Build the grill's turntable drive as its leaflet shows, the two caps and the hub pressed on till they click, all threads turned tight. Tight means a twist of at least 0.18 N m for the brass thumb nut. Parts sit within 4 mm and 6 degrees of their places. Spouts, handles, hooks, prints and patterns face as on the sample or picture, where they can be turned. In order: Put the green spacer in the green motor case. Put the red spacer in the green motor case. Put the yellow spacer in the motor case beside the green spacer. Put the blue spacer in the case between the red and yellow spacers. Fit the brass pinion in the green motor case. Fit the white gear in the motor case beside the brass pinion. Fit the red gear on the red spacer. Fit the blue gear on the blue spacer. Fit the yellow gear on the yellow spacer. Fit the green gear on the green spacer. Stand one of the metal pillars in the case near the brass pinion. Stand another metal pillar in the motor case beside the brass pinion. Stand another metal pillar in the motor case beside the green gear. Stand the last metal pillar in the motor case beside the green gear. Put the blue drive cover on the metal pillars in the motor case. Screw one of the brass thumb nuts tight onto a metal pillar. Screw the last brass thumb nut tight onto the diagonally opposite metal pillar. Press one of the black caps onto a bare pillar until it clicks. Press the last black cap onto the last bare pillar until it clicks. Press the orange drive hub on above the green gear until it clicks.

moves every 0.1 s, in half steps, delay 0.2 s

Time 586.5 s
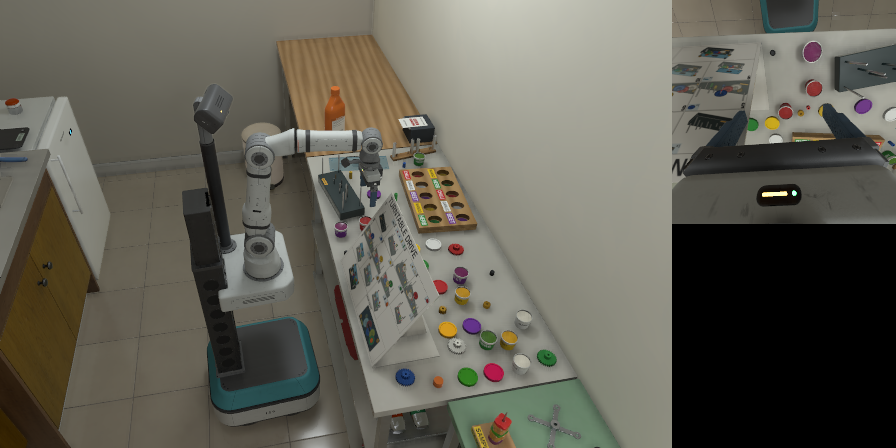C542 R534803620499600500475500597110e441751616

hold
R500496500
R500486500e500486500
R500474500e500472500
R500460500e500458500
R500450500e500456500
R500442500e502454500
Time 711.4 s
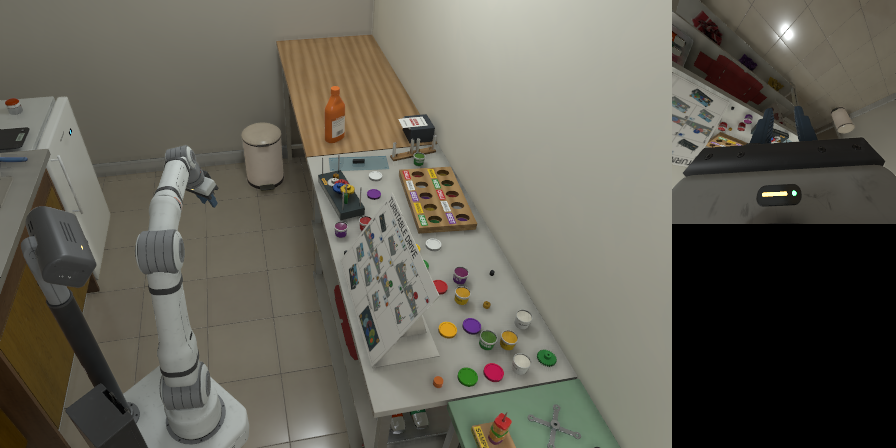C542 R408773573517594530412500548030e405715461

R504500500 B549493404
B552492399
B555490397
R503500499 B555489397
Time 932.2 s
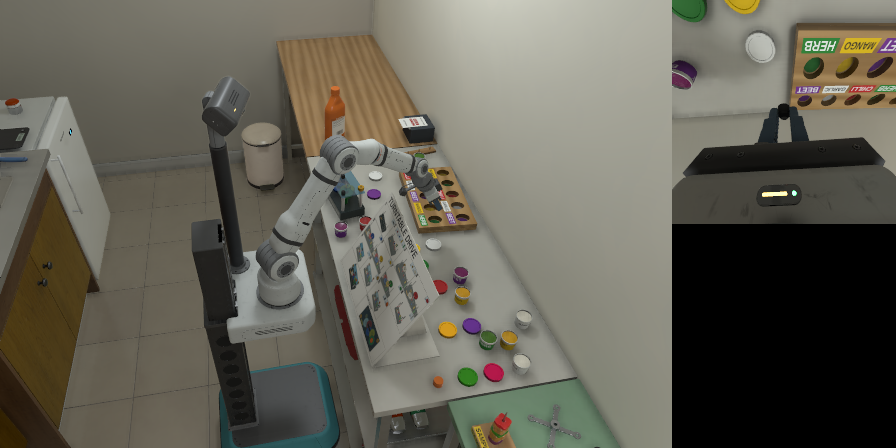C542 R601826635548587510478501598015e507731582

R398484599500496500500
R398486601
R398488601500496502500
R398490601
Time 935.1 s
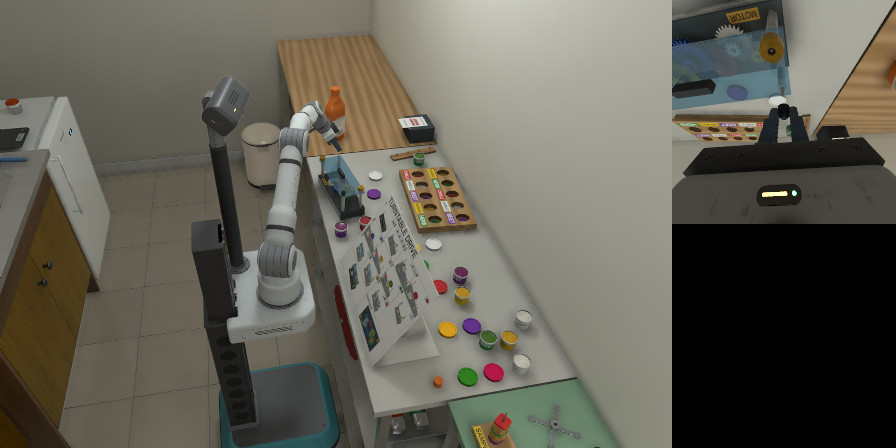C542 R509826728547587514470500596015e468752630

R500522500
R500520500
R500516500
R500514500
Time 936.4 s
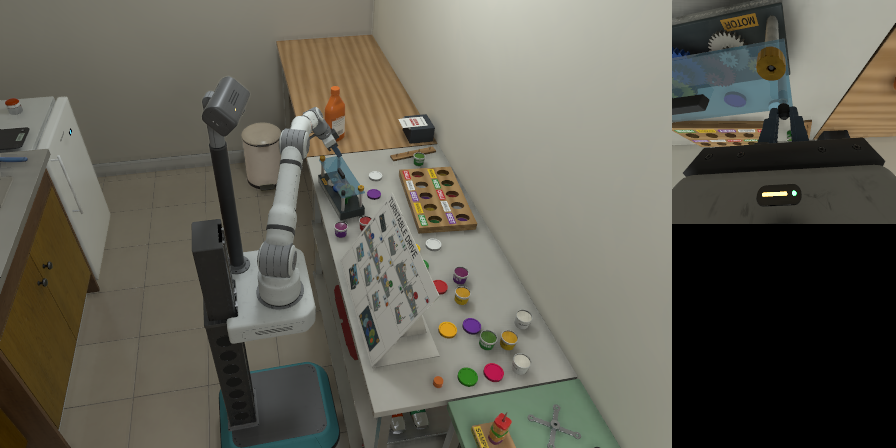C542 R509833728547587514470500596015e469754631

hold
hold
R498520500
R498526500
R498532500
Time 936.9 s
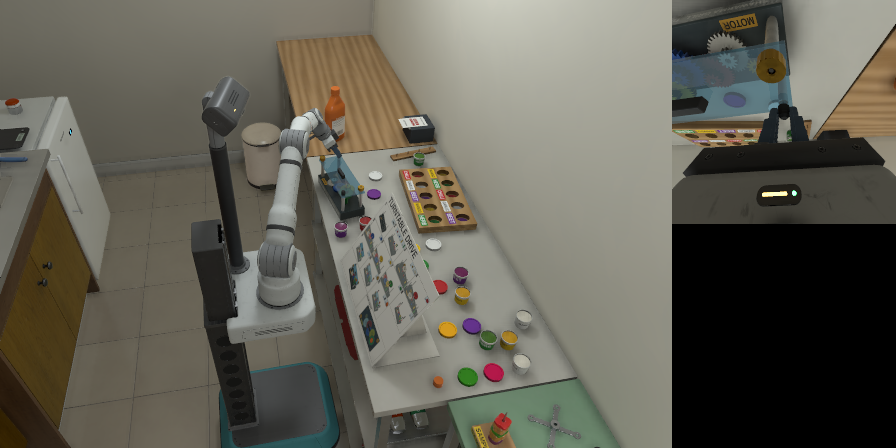C542 R509834728548587515470500596015e469754631

R498536500
R498538500
hold
hold
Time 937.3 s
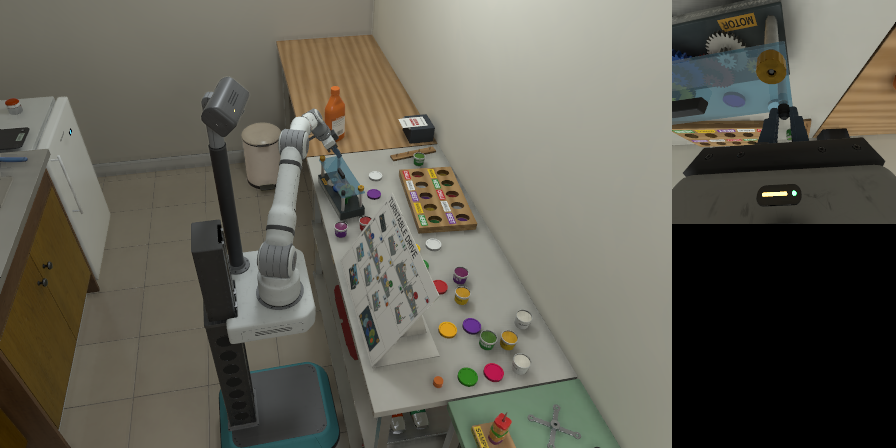C542 R509834728549586516470499596015e468754631

R498540500
R498544500
R498548500
R498550500
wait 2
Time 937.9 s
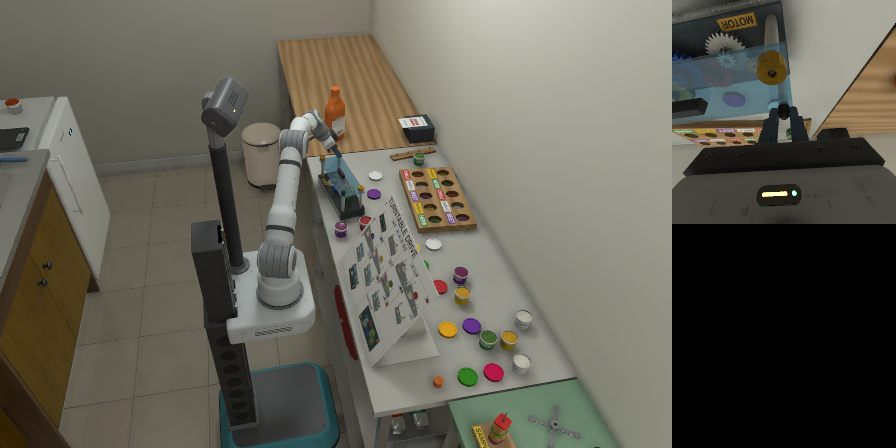C542 R509834728549585516470499596015e468755631

R496526500
R496504500
R496500500
R496498500
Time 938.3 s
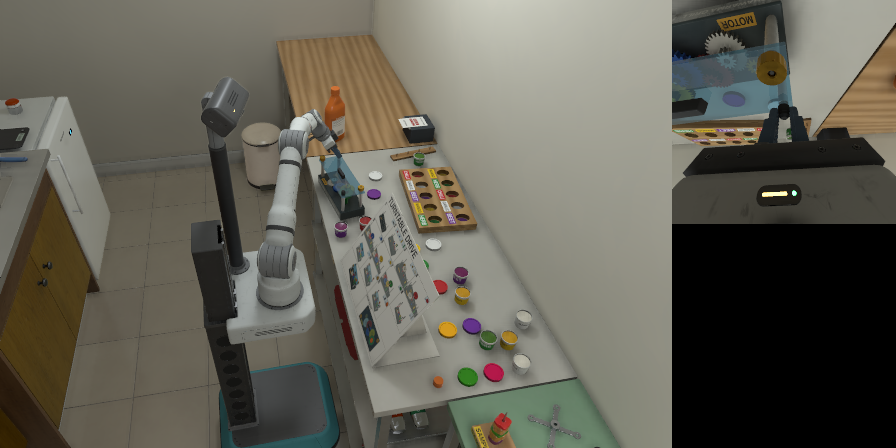C542 R509834728549585516470499596015e468755631

hold
hold
R500500500500500500500
hold
hold
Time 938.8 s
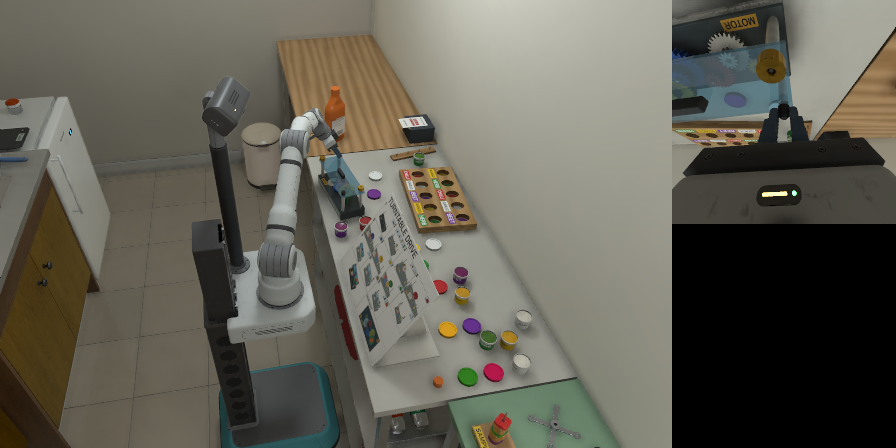C542 R509834728548587514470501596015e469755631

hold
R500500500502500500510
R500500500502500500509
hold
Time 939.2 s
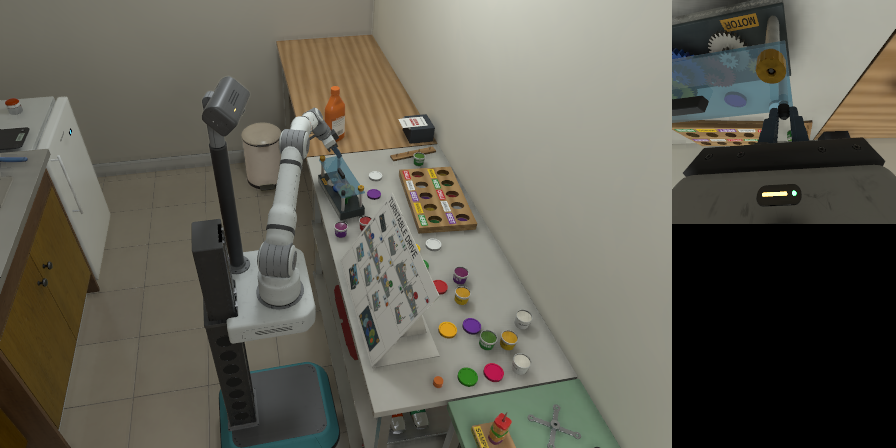C542 R509834728548587513470502596016e469755632

hold
R498494500500500502500
R498478500500498504500
R497460488500498504515
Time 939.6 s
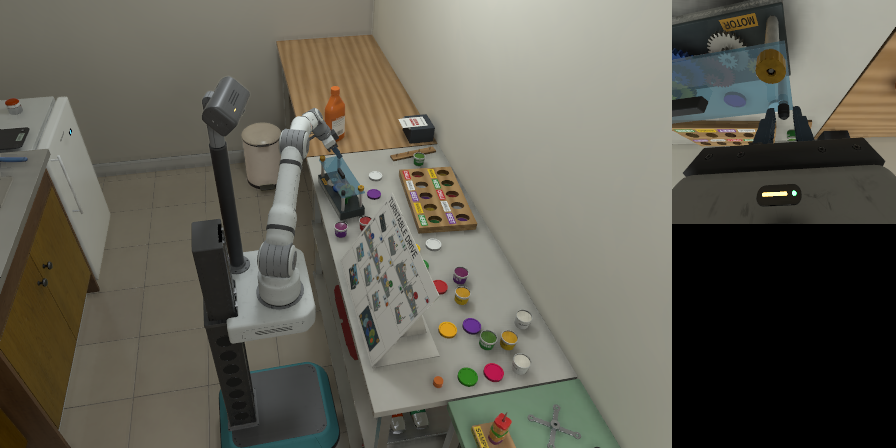C542 R509834728548587514470501596025e469755631

R498448458
R501448422500500502500
R506456387498498504500
R511468367
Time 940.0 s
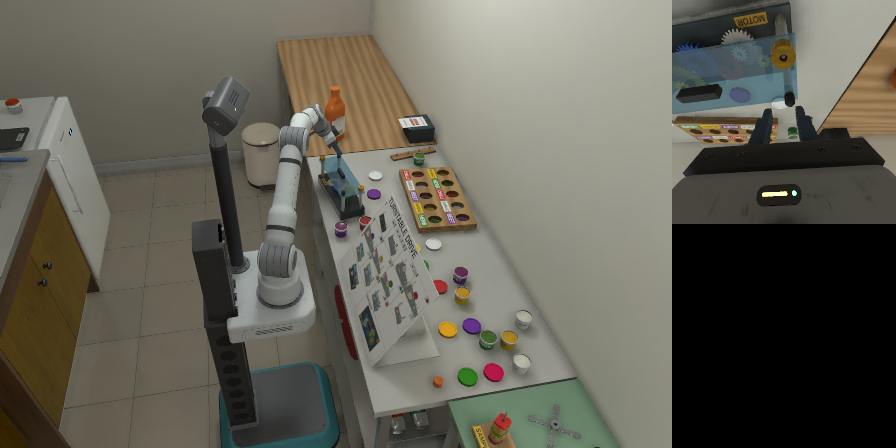C542 R509826723546587515470500595037e469749628

R514480358499498506500
R516484358499500506500
R520488358497498506500
R522490358
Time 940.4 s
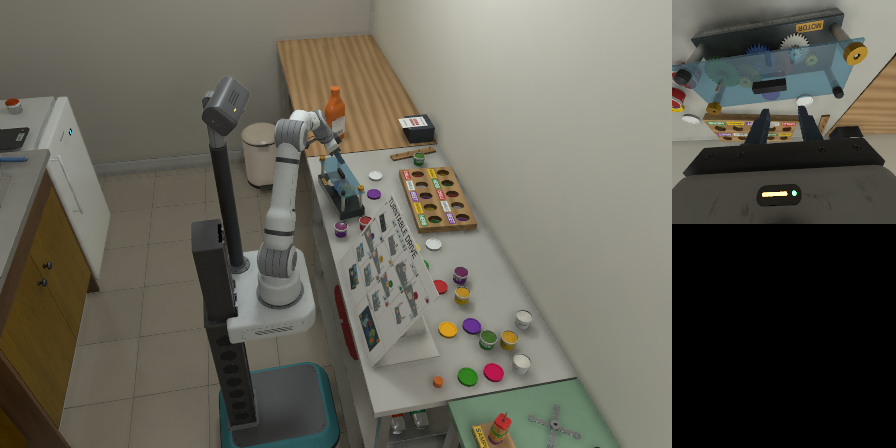C542 R511820697543589515468499595040e468731608

R524492357496498504500
R524490357496500504500
R526490359497500506500
R524490359497498506500
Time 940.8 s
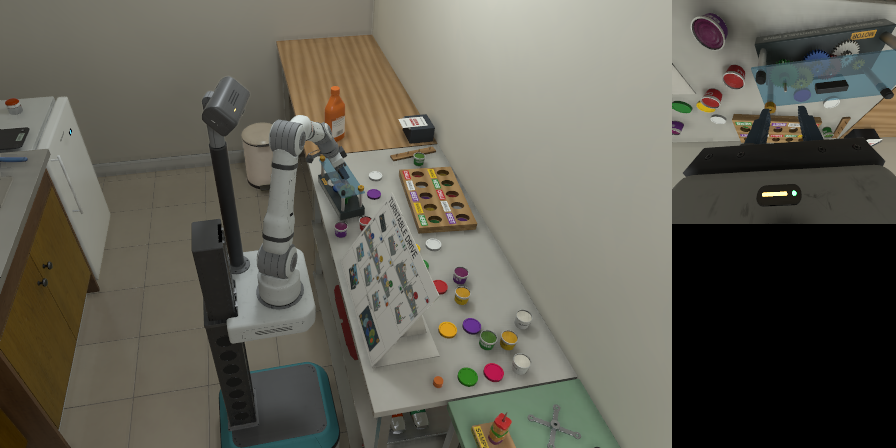C542 R515818668540590515467500594040e468719586

R524488359496498504500
R524486359496498504500
R526486359496498504500
R526486359496498504500
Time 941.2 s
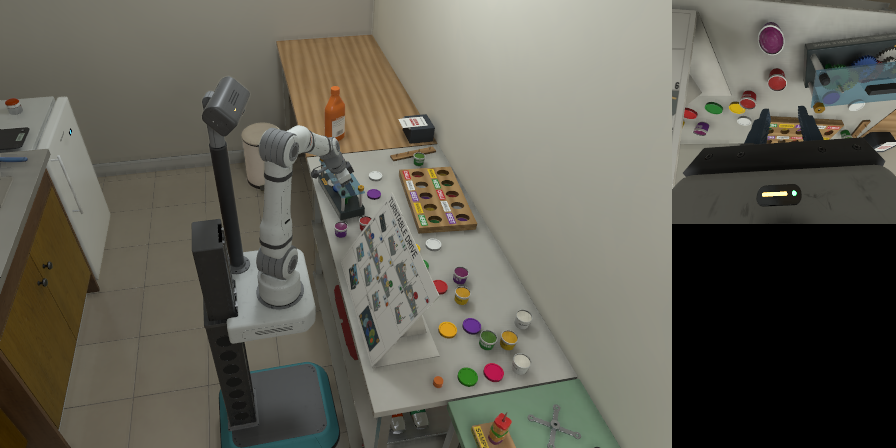C542 R520816640537592514465500594040e464713564

R524484359496500504500
R524482359496500504500
R524482357496498504500
R526482357496498504500
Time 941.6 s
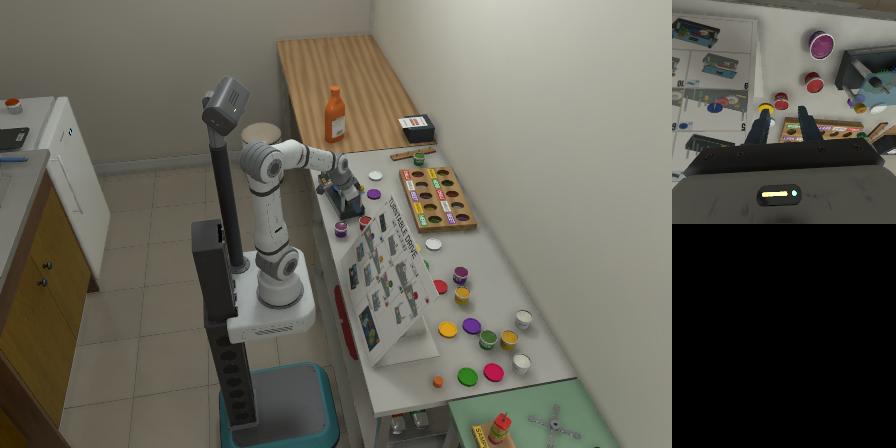C542 R524813612533593513464499593040e454712545

R524480357494498504500
R524480359494498504500
R524480359494498504500
R526482357496500504500
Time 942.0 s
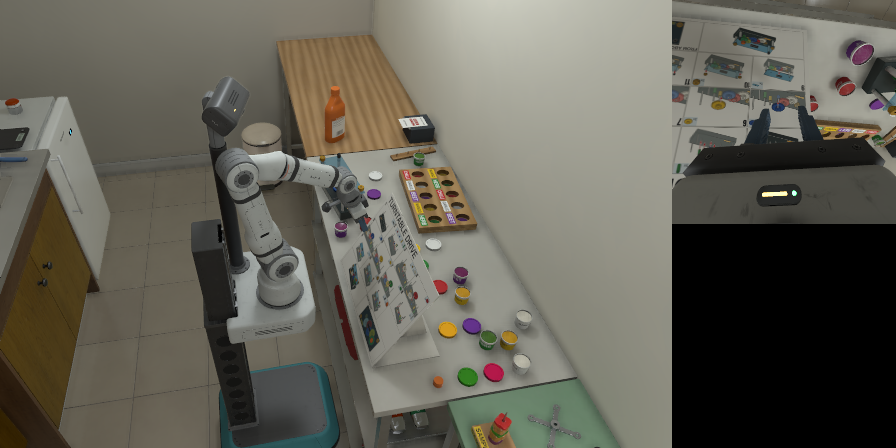C542 R529809584529595512463499593040e438714538

R528482357496500504500
R528484357494498504500
R528486355494498504500
R530488355494498504500
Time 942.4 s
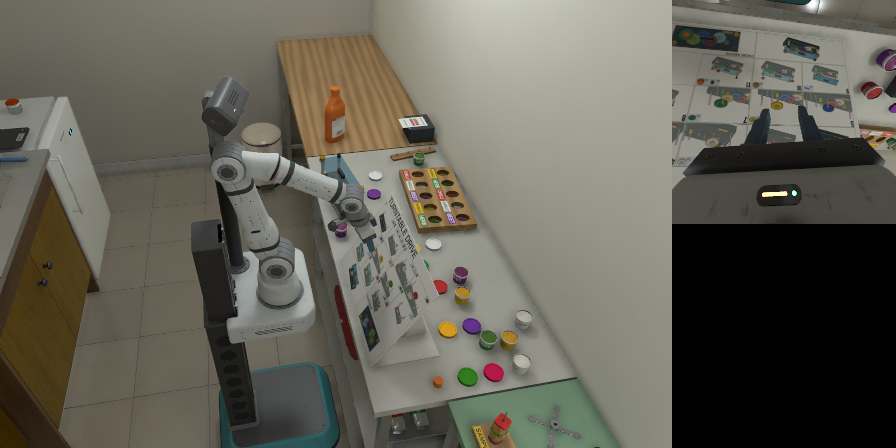C542 R533806556526596512462499592040e430715548

R530490355497498506500
R532496355497498506500
R534500355495498506500
R538506354
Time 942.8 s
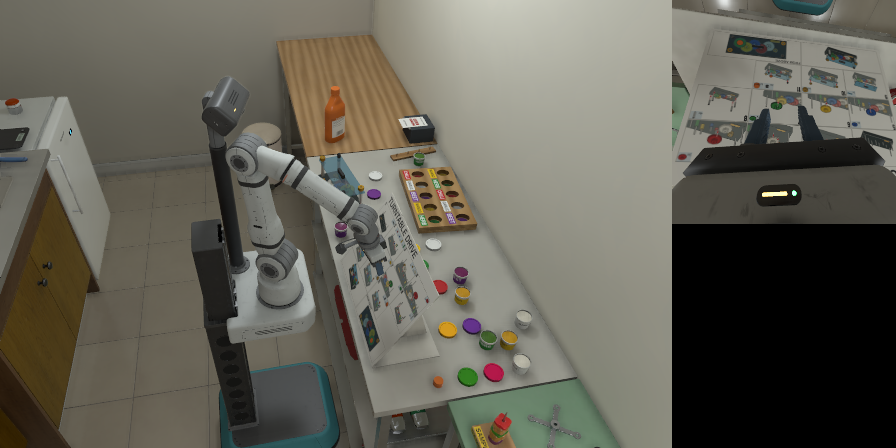C542 R538804529523597511460499592040e442713555

R540514358494498504500
R544524360496498504500
R551534365497498506500
R557544371497500506500
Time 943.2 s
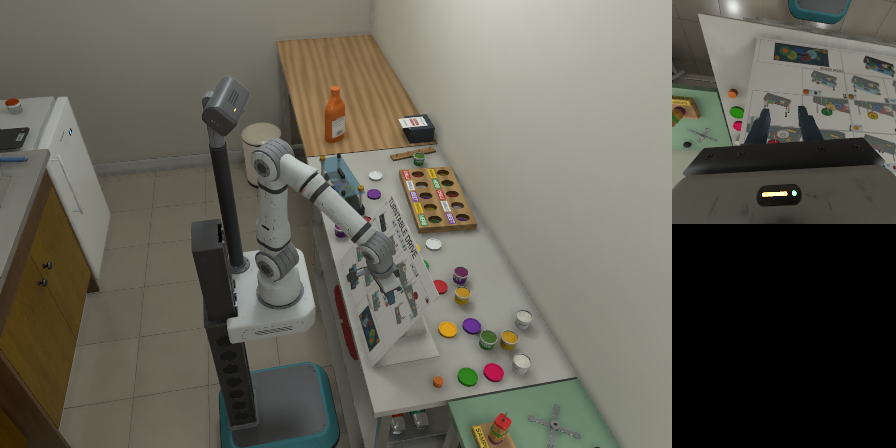C542 R545806501520598509459500591040e461712547

R564558380494498504500
R571572394496498504500
R577588415496498504500
R585600437496498504500
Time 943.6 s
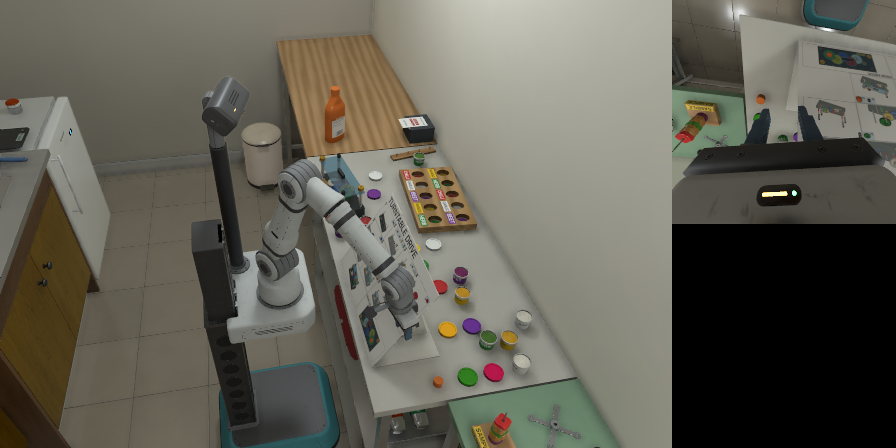C542 R556815476516598508458500591040e481716530

R589610462496498504500
R589610486496498504500
R583606509496498504500
R572592520
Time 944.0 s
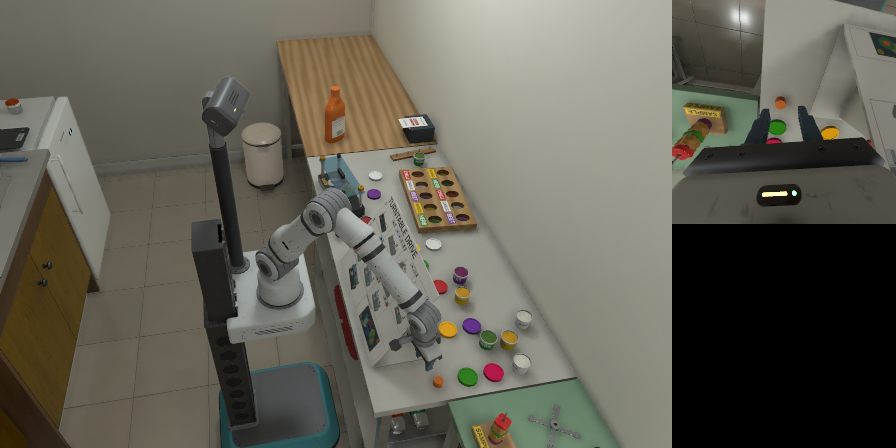C542 R572835466512599507456499590040e500728514

R552566522
R531538513498500500500
R515514507
R504506504
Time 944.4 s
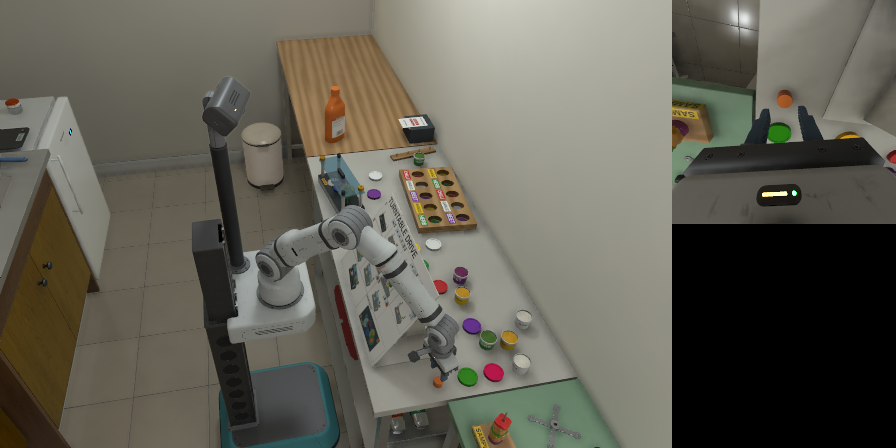C542 R584851469510599506456499590040e514739510

hold
hold
hold
hold
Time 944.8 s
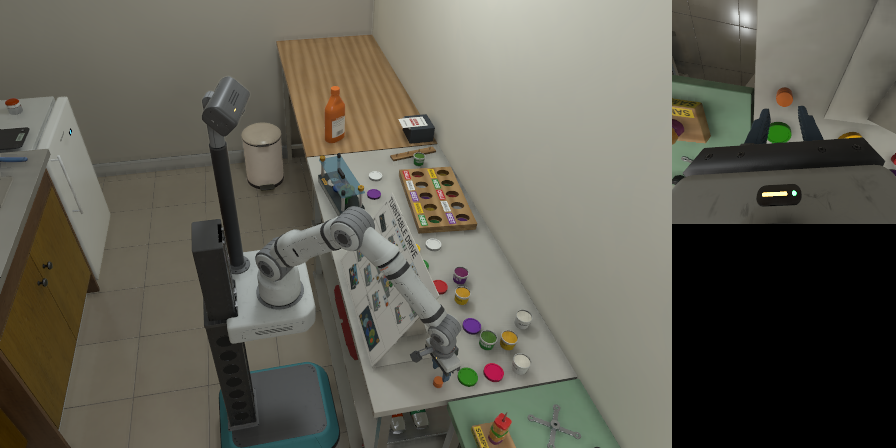C542 R585853469510599505456500590040e516741510

hold
R500508500
R500518500
R500534500
R500542500
R500548502
R500544500
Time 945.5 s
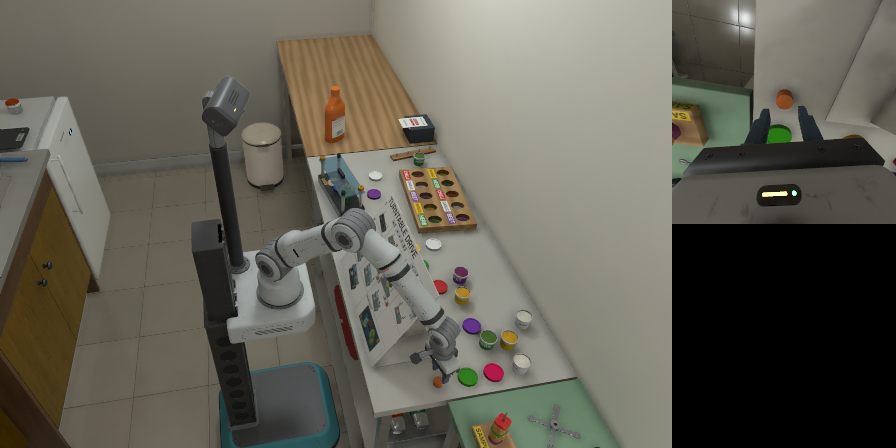C542 R585856469510599505456500590040e517742509

R500536500
R500524500
R500512500
hold
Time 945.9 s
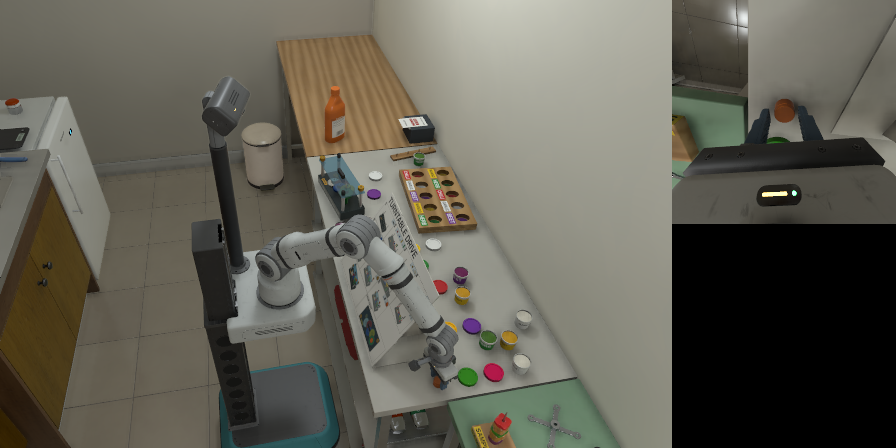C542 R585865470510599505456500590040e520746507

hold
R498500500500500500478
hold
hold
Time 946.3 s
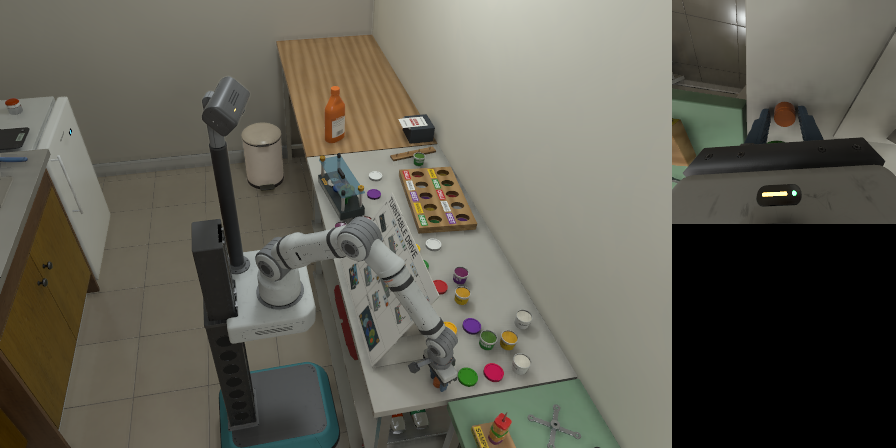C542 R585866470510599505456500590040e521747507

hold
hold
hold
R494484497
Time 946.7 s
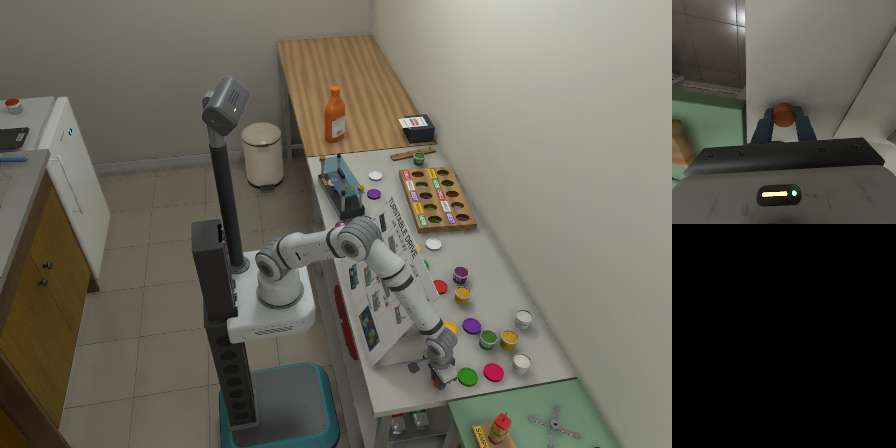C542 R585866470510599505456500590028e521747507

R485466491
R464436479
R443414473
R427394472
R418386481
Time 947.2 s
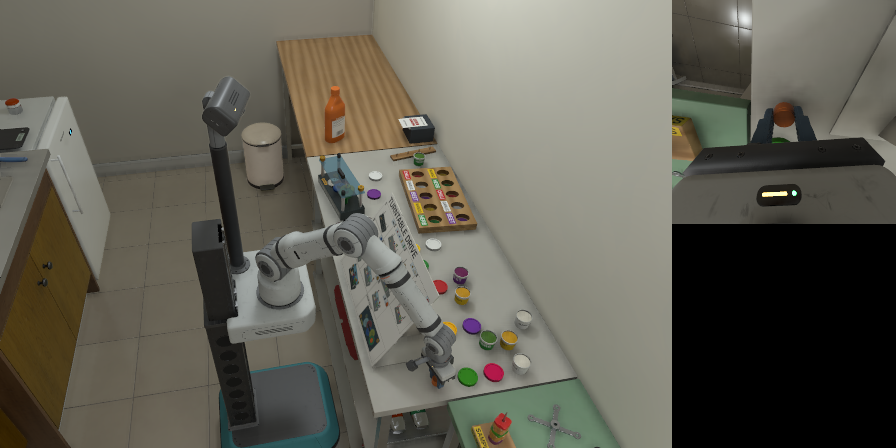C542 R582860468510599505456500590028e517743507

R416384499
R417388521
R420398553
R426410579
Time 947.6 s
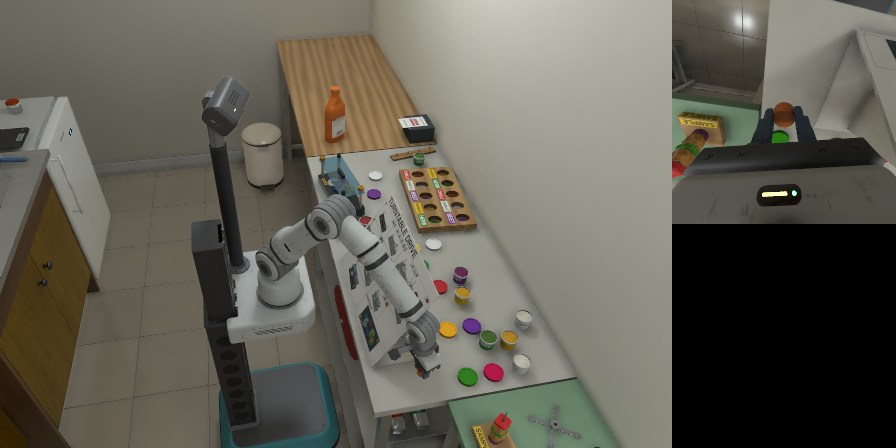C542 R567838464511599505456500590028e501729512

R433426604
R440442620
R447458629
R451468635
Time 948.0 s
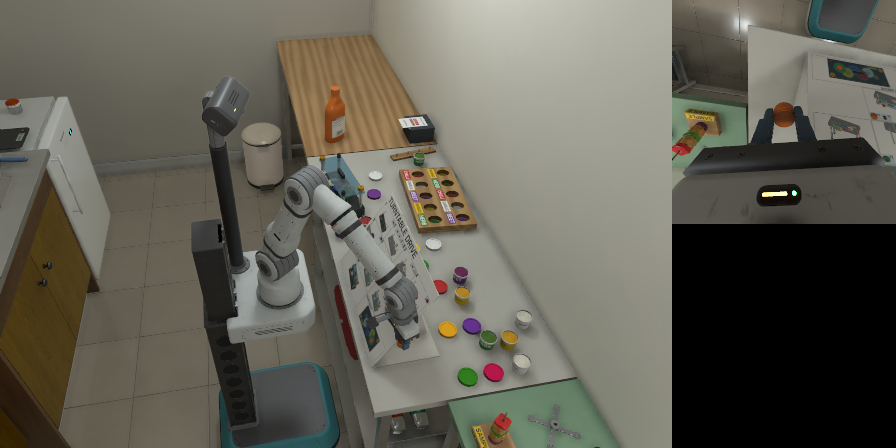C542 R552820478511599504456501590028e483717528

R456476638
R458482642
R462486642
R462490642
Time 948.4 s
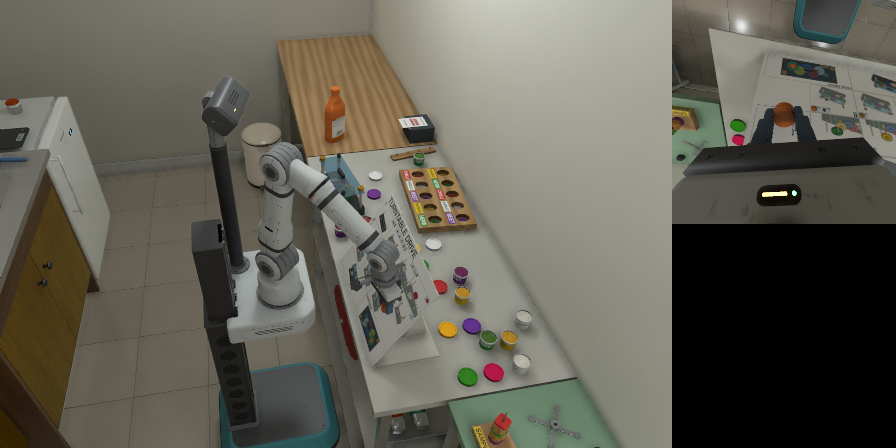C542 R542813504510599504456501590028e465712545

R464492644
R466496645
R468498645
R468500645
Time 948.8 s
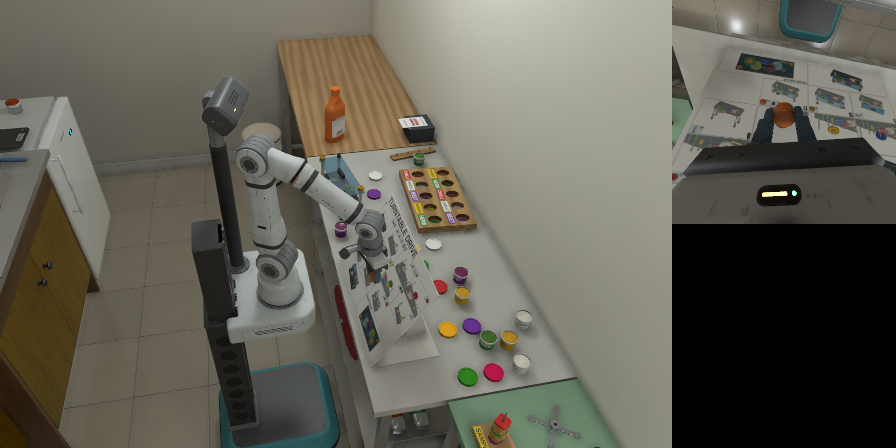C542 R534810531510599504456501590028e447712553

R468502645
R470504647504498502500
R472506647
R474506647504500502500
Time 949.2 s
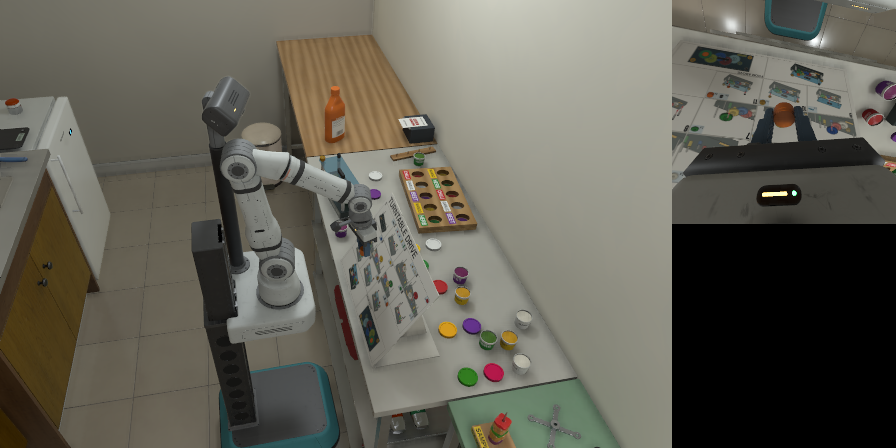C542 R528810559510599503456502590028e437714547

R477508649
R477508649
R479512648
R481512650
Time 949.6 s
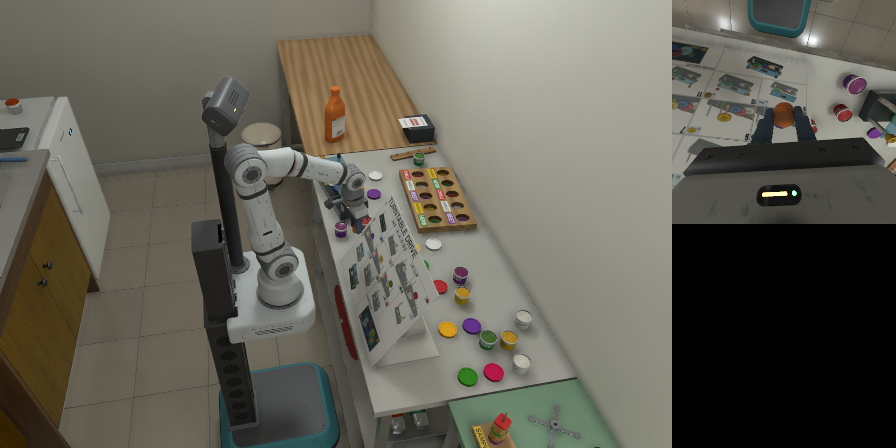C542 R523811588510599504456501590028e445713542

R485514650
R487514652
R489516650
R491516649
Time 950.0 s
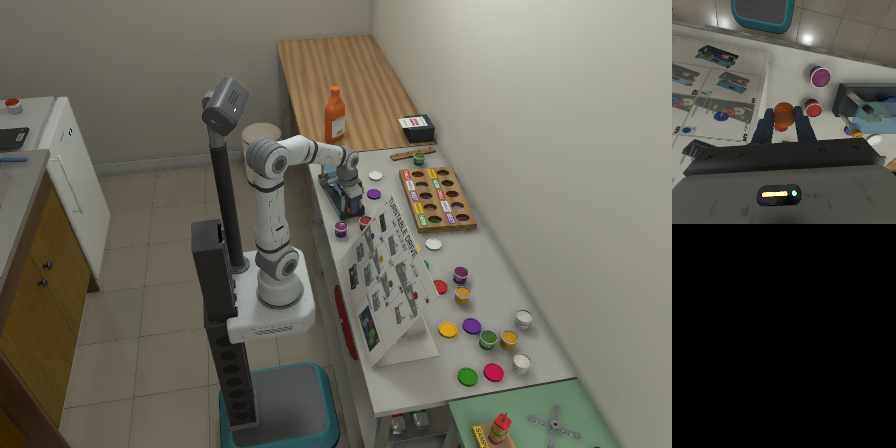C542 R519814616510599504456501590028e459712552

R493518649
R495518649
R496518643
R495514631
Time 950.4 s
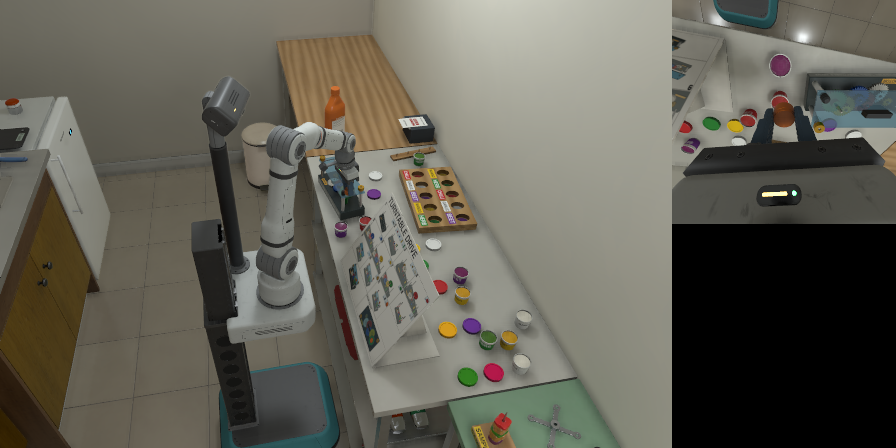C542 R517817645510599504456501590028e470715571

R496510599
R495506563
R497502530
R497500512
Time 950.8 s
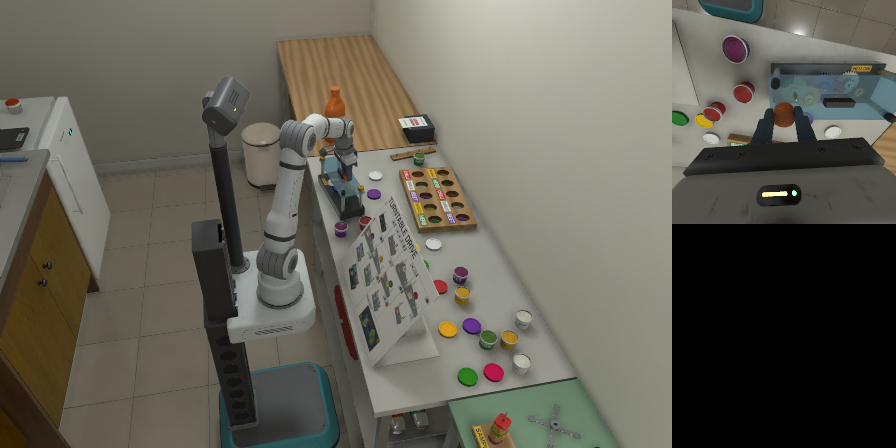C542 R517819670510599504456501590028e476722590

hold
R500500502
hold
hold
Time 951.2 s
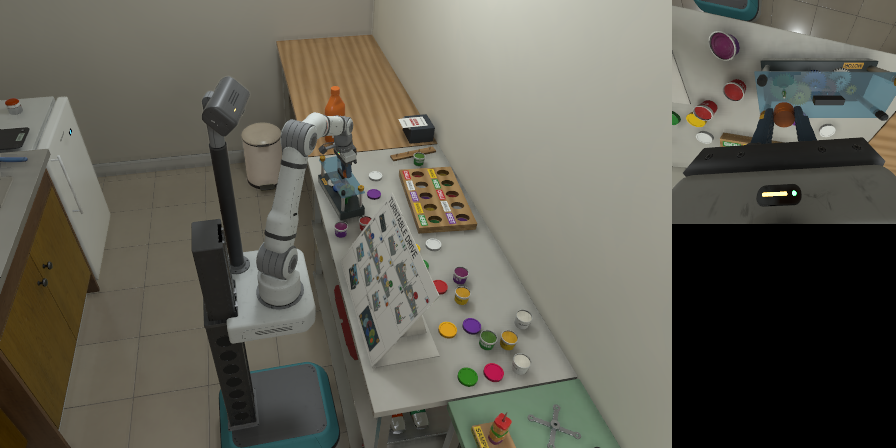C542 R516820674510599505456500590028e476723593

hold
R500512500
R500526500
R498540502
R498542502
R498536500
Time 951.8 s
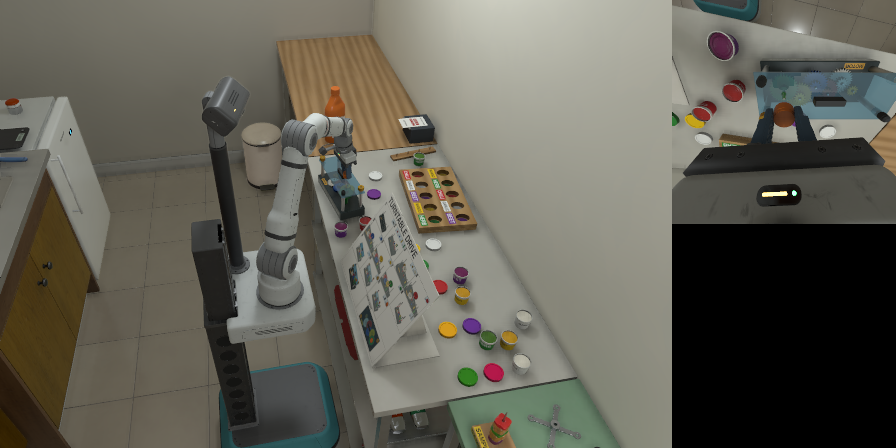C542 R516822674510599505456500590028e476724594

R500528500
R500520500
R500518500
R500518500
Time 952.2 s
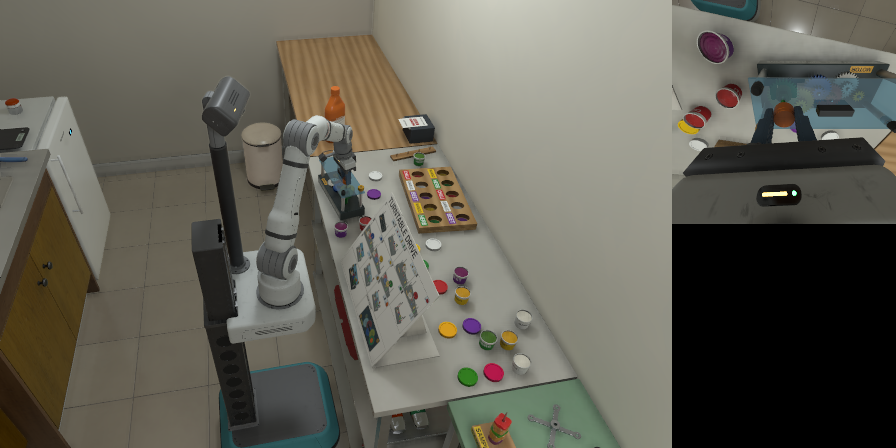C542 R516829674510599505456500590028e478725597

R500522502
R500522502
R500518502
R500516502
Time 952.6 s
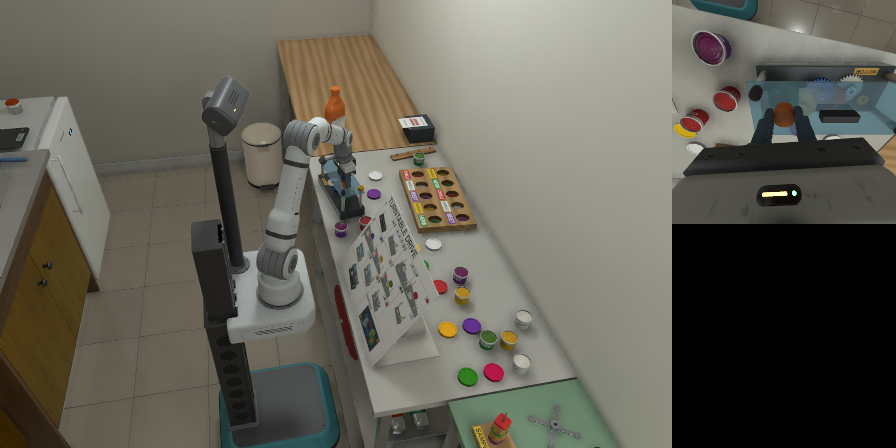C542 R516833674510599504456501590028e478726598

hold
hold
R500520502
R500524502
R500528502
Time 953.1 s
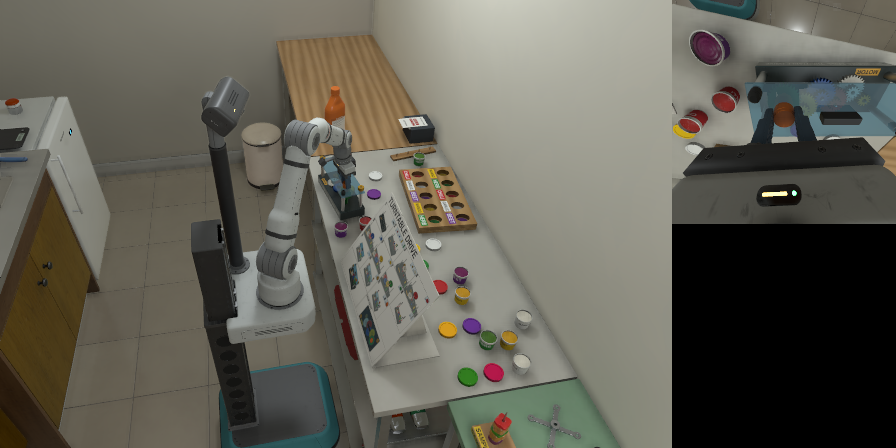C542 R516834674511599505456500590028e478727598

R500532504
hold
hold
R500514502
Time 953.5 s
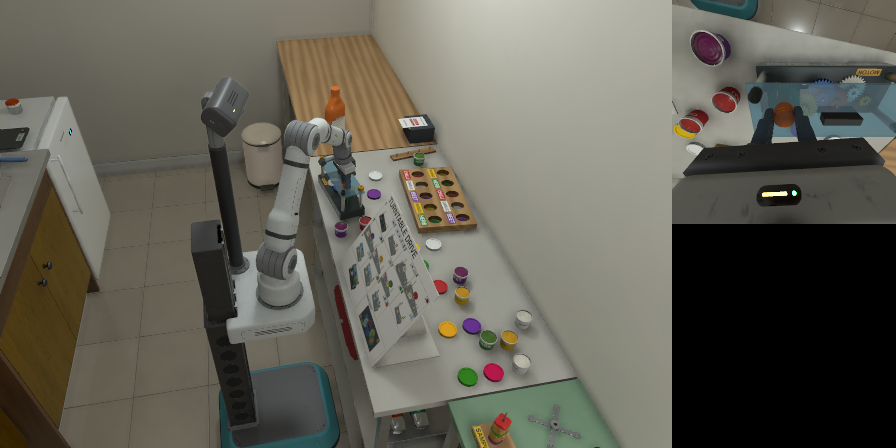C542 R516834674511599504456501590028e478727599

R500500502
R500498502
R500496502
hold
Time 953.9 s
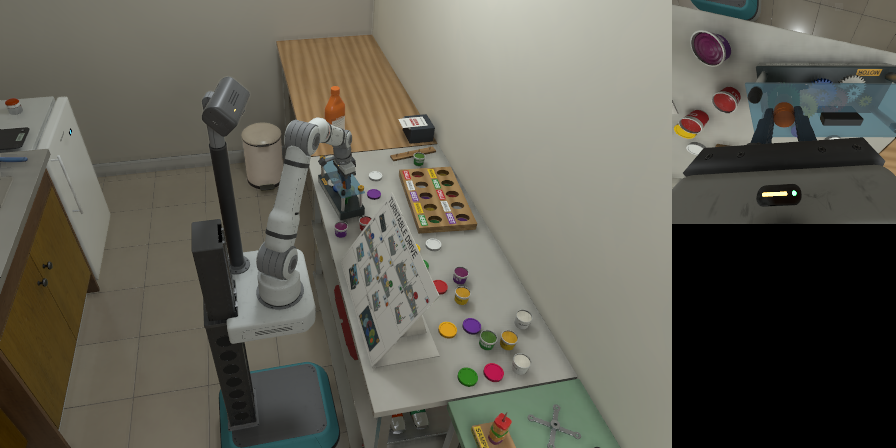C542 R516834674511599504456501590028e478727598

hold
R500496502502500502510
hold
hold
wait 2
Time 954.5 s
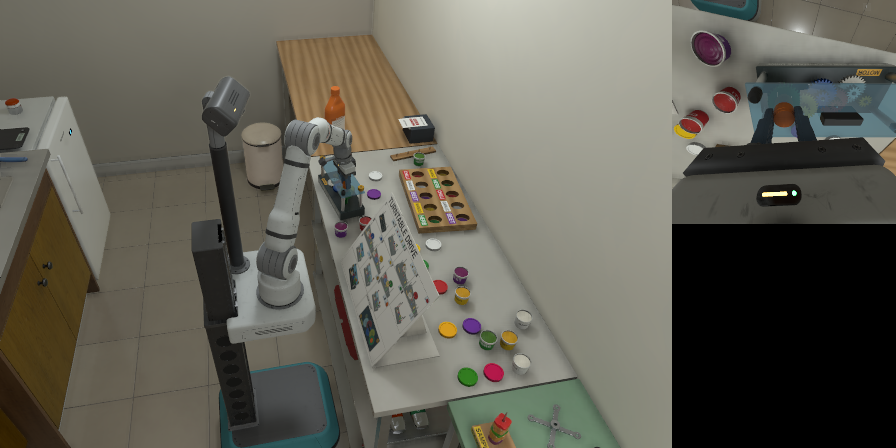C542 R516834674510599504456501590033e478727599

hold
R500494500
R500480500
R500452500500500500522
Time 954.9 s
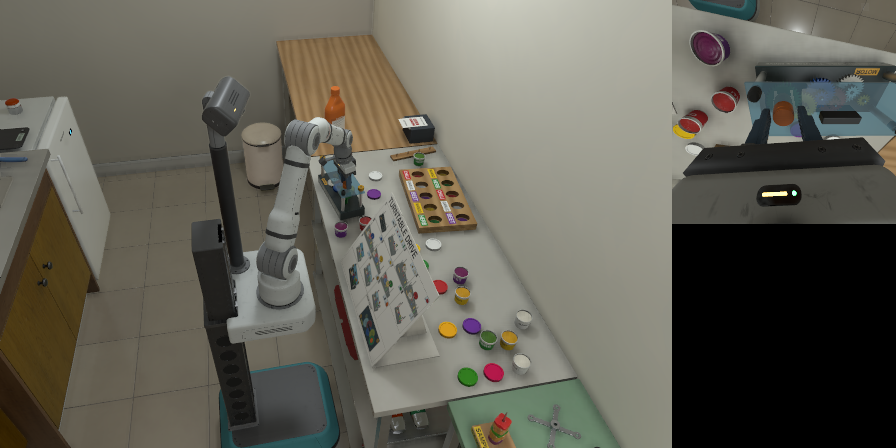C542 R516834674510599505456500590038e478727598

R500424498
R498404496
R495396492
R495412488
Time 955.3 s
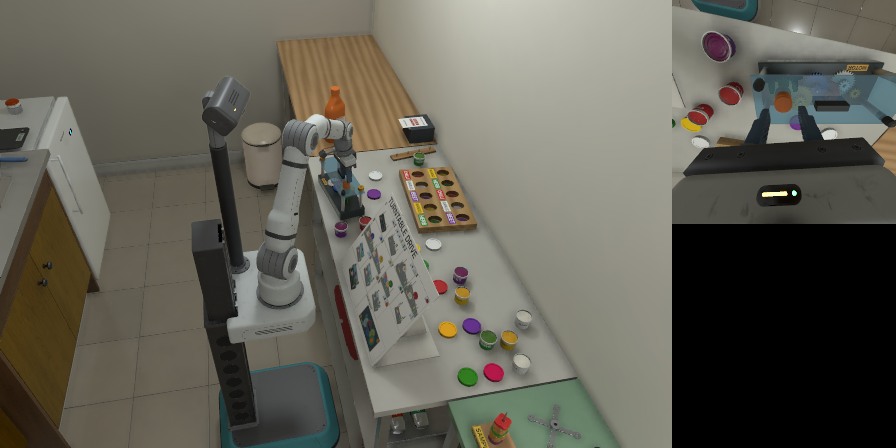C542 R516823674510599505456500590044e477724595

R495440486
R495470488
R497488494
R498496498
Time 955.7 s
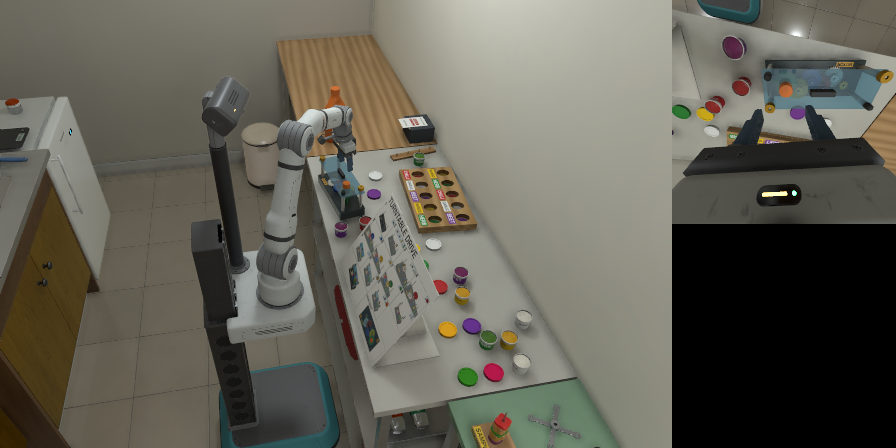C542 R515807672510599505456500590060e474721588

hold
R500500500
hold
hold
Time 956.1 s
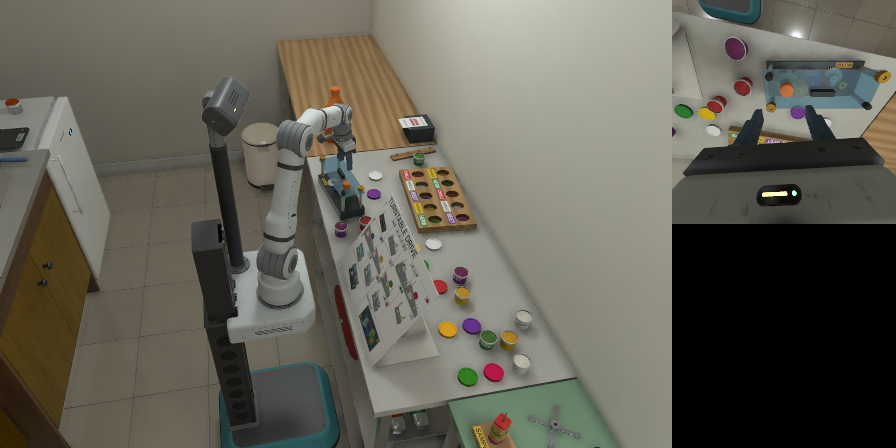C542 R515806672510599505456500590060e473720587

hold
hold
hold
hold
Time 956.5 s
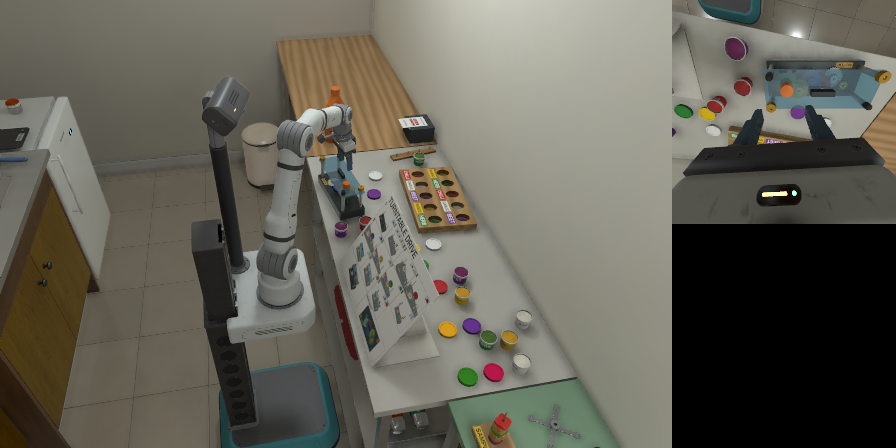C542 R515806671510599505456500590060e473720587

hold
hold
hold
hold
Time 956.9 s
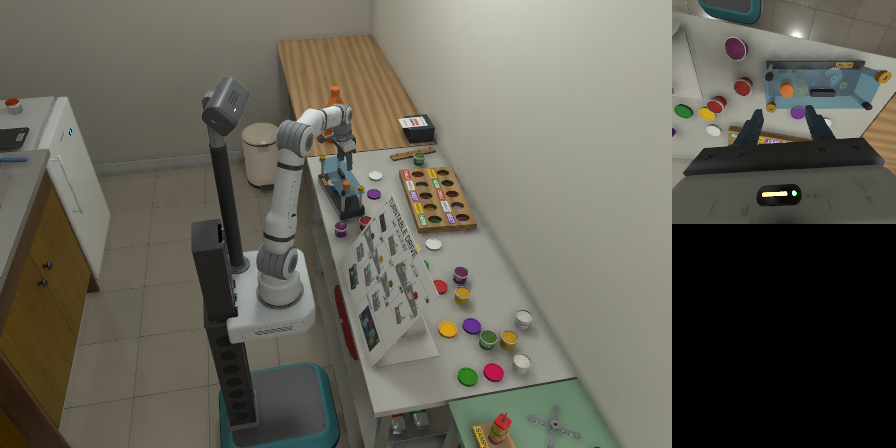C542 R515806671510599505456500590060e473720587

done
